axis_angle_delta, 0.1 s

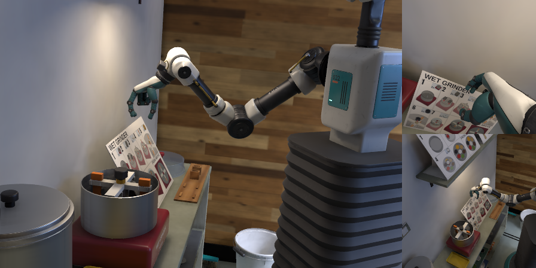R 543 -425 338, 10 11 -99, 74 -67 0, 46, tips 15 16 124, 24 77 125, 6 77 125, -10 40 66, -21 39 60. Base. Camera 993 980 692, -42 -87 -27, -91 41 8

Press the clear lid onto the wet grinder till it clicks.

position: -0.1 0.0 0.0; thumb: 0.0 0.0 0.0; middle: 0.0 0.0 0.0; ring: 0.0 0.0 0.0; little: 0.0 0.0 0.0
base: -0.1 -0.9 -6.9
